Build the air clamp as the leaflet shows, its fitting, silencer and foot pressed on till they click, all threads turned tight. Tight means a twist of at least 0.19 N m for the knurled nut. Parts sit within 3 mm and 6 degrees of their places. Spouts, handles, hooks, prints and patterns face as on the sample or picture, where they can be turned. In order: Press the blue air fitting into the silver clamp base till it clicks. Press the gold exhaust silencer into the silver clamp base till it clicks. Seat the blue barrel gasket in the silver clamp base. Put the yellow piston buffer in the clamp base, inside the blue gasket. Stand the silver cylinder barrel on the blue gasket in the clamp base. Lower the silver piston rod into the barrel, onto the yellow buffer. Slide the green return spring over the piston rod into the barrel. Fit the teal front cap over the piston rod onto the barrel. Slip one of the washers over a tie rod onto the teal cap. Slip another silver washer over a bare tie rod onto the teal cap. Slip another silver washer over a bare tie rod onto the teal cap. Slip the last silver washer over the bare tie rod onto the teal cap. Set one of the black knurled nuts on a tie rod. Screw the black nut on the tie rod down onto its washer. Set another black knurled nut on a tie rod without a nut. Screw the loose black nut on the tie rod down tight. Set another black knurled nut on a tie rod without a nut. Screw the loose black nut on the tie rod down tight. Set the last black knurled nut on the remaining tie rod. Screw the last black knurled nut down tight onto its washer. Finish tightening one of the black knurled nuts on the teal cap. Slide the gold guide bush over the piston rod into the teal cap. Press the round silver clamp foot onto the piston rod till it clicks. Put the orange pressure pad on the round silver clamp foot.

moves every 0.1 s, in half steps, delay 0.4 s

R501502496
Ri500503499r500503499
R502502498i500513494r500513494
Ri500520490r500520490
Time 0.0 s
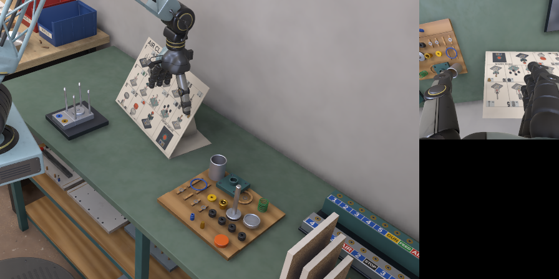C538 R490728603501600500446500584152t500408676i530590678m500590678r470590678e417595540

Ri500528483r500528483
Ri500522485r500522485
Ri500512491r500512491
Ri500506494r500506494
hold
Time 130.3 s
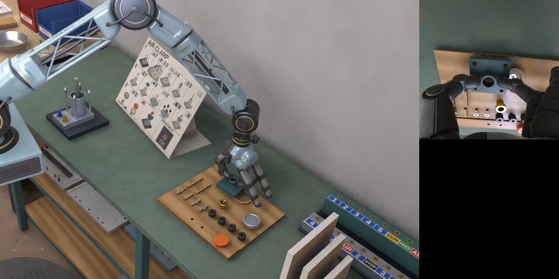C538 R548785564500600500574500433031t500471658i530624657m500525660r470625657e465641567

R502490498t500515494i500493506m500479488r500493506
R500472500t500516493i500492506m500478488r500492506
R495450503t500515494i500492506r500492506
R483430511i500492506m500477488r500492506
R465422519i500492505r500492505
R445426529i500492505m500476487r500492505e411422543
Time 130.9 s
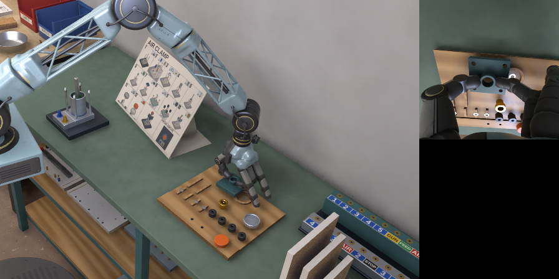C538 R548784563499600500574500433026t500472657i530619662m500521659r470619662e465641567

R429436536i500493504
R419448545i500492504r500493504
R415454548502502502500
R408460548i500494503
R406464552i500494503r500497501
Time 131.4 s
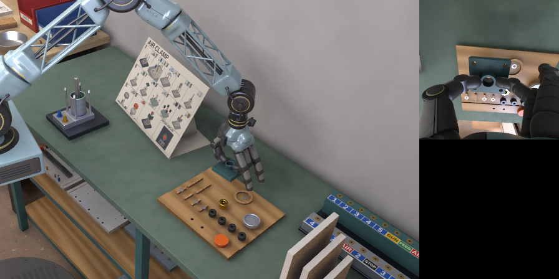C538 R541768567500600500574500433025t500473657i530607670m500522660r470607671e454628568

R403468554
R403470554501502504500i500497501r500498501
R404470552r500497501
R404470552502502502500
R401470553
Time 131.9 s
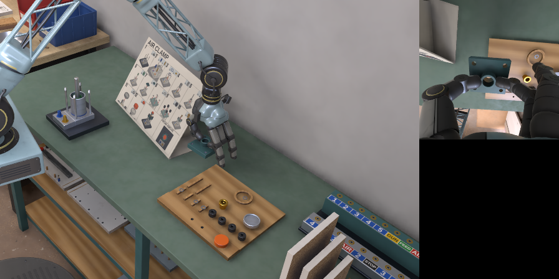C538 R518756580500600501573501432025t500473657i530597675m500522660r470600675e434613572

R401470555502502502500
R403470554
R404470552
R404470552501500504500
R403470554501502504500
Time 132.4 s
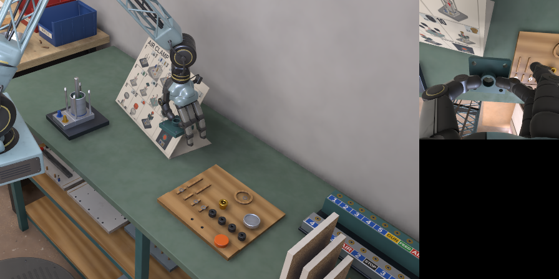C538 R493748594499600502572502431025t500473657i530594676m500522660r470595676e414601572

R405470554
R403470554502502502500
R402470551
R404470552
R404470552502500502500
